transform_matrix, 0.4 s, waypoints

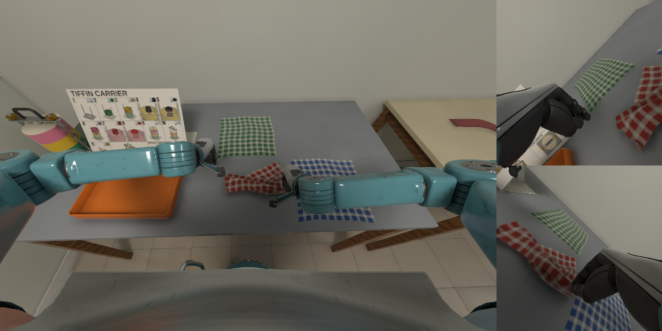R 392 -128 101, 5 0 -100, 100 -1 5, 0, tips 13 43 122, 17 54 124, 4 53 123. L 460 126 153, 10 0 -99, -99 6 -10, 0, tips 14 -53 117, 25 -49 125, 4 -46 123. Base. Head 0 55. Camera 127 0 611, 57 0 -82, 0 -100 0
right matrix: 0.006 0.999 0.050 0.392 1.000 -0.006 0.001 -0.128 0.001 0.050 -0.999 0.101; gripper: 0.000; thumb: 0.013 0.043 0.122; index: 0.017 0.054 0.124; middle: 0.004 0.053 0.123
left matrix: -0.056 -0.993 0.104 0.460 -0.998 0.056 -0.003 0.126 -0.003 -0.104 -0.995 0.153; gripper: 0.000; thumb: 0.014 -0.053 0.117; index: 0.025 -0.049 0.125; middle: 0.004 -0.046 0.123
base: 0.000 0.000 0.000
head: 0.001 0.961

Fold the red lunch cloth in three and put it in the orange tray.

right matrix: -0.049 0.999 0.018 0.363 0.999 0.049 0.002 -0.137 0.001 0.019 -1.000 0.074; thumb: 0.018 0.067 0.111; index: 0.019 0.038 0.117; middle: 0.005 0.048 0.120
left matrix: -0.055 -0.993 0.105 0.460 -0.998 0.055 -0.003 0.126 -0.003 -0.105 -0.994 0.153; thumb: 0.009 -0.044 0.120; index: 0.027 -0.053 0.126; middle: 0.003 -0.052 0.125
head: 0.001 0.960
